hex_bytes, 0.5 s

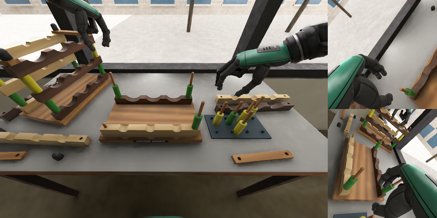R 201 206 291, -18 98 9, -88 -20 43, 41, tips 15 18 124, 24 74 126, 6 75 125, -10 39 64, -21 38 58. L -224 127 437, 0 100 1, -44 0 -90, 40, tips 15 -19 124, 23 -74 125, 6 -75 126, -10 -41 66, -22 -39 59. Base. Head 0 30. Camera 1186, 0 71 70, 100 0 0

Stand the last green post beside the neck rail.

51A4BC9928178007FC93A80080080080080080080080080080181081E7F581181580080080080080080095A800800800800800800800800800800800800800800800800800800800800
